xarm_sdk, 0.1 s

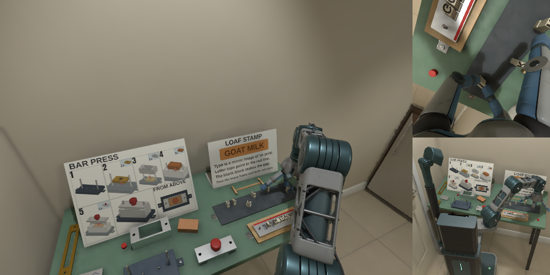R 393 -502 820, 0 0 -100, 94 -35 0, 12, tips 0 -15 158, 122 0 140, 0 15 158, -123 0 139. Base. Camera 19 120 1474, 74 -41 -53, -48 -88 0
arm.set_servo_cartesian([393.4, -501.8, 819.8, 179.9, 0.0, 69.8])
arm.set_gripper_position(62)
arm.move_thumb(0.0, -15.5, 157.5)
arm.move_index(122.4, 0.0, 139.5)
arm.move_middle(0.0, 15.1, 157.6)
arm.move_ring(-122.8, 0.0, 139.3)
base.move(0.0, 0.0, 0.0)

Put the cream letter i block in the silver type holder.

arm.set_servo_cartesian([393.4, -501.4, 841.7, 179.8, 0.1, 69.8])
arm.set_gripper_position(0)
arm.move_thumb(0.0, -13.4, 156.4)
arm.move_index(116.0, 0.0, 144.5)
arm.move_middle(0.0, 11.4, 155.5)
arm.move_ring(-118.1, 0.0, 143.4)
